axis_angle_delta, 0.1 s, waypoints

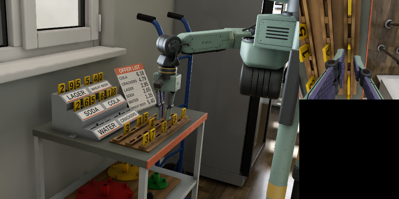R 557 -23 81, 0 0 -100, -99 -17 0, 16. Base. Camera -98 968 485, 57 -77 -28, -80 -60 5

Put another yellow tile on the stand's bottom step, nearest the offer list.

position: 0.0 0.0 -2.5; rotation: -0.48 0.82 -0.31 0.1; gripper: 1.5
base: 0.0 0.0 0.0
